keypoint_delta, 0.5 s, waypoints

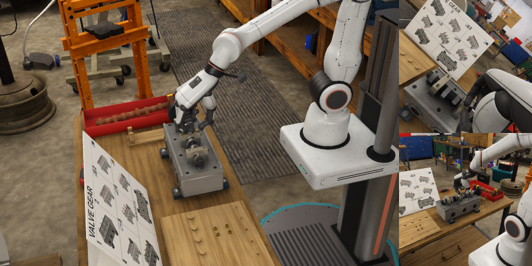R -52 805 1202, 1 100 2, -92 1 -39, 2, tips 25 50 155, 26 84 157, 9 61 105, -14 57 94, -31 56 85. Base. Camera 958, -3 56 83, 100 5 0

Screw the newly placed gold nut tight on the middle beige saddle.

R499499500494500509501499485t499501500i499500500m500500500r500500500l501500500 B500500500
